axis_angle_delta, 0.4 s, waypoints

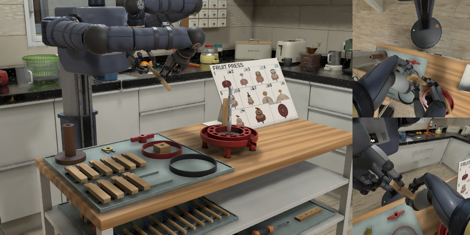R 425 -45 248, -49 -29 -82, -52 86 0, 17, tips 15 30 124, 23 62 125, 6 63 125, -10 42 57, -22 41 52. L 387 -69 287, 55 34 -77, 66 39 64, 26, tips 15 -26 124, 23 -67 125, 6 -67 125, -10 -40 66, -21 -39 59. Base. Camera 1328 -1183 499, -57 78 -27, 81 59 0

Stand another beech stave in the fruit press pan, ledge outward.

right position: 0.0 0.0 0.0; gripper: 0.3; thumb: 0.1 1.2 -0.3; index: -0.1 -0.7 -0.2; middle: 0.0 -0.7 -0.3; ring: 0.0 0.0 0.0; little: 0.0 0.1 -0.1
left position: 0.0 0.0 0.0; gripper: 1.4; thumb: 0.0 -0.7 0.0; index: -0.2 0.6 -0.2; middle: -0.2 0.6 -0.2; ring: 0.0 0.0 0.0; little: 0.0 0.0 0.0
base: 0.0 0.0 0.0
